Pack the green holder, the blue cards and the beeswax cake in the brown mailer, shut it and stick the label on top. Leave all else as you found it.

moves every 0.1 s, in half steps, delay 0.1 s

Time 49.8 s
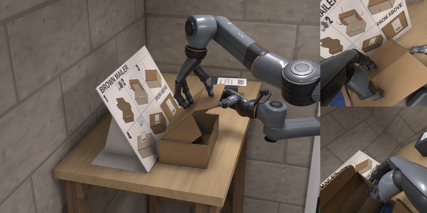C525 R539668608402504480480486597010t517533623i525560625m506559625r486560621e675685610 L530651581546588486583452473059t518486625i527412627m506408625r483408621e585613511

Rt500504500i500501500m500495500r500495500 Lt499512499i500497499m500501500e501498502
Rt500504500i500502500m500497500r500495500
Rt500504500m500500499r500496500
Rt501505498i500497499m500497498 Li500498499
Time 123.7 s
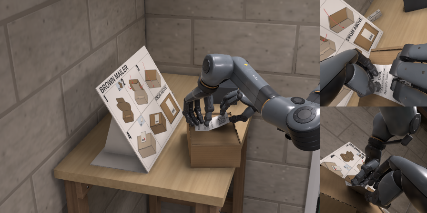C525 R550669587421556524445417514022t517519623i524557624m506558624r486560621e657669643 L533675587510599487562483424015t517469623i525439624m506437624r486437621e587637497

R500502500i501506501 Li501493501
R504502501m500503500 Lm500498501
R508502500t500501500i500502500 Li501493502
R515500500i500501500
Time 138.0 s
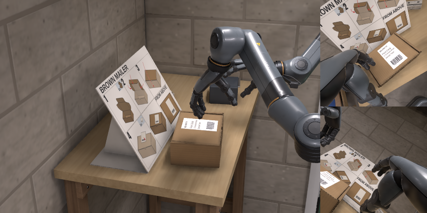C525 R562656619423563502437423502083t516497624i528596625m506597624r483596621e677610671 L541650562539592503588464469083t516503623i528403625m506403624r483403621e587636481

hold
hold
hold
hold
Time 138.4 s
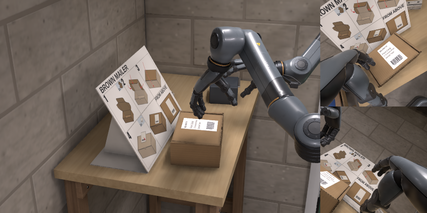C525 R562656619423563502437423502083t516497624i528596625m506597624r483596621e677610671 L541650562539592503588464469083t516503623i528403625m506403624r483403621e587636481

done
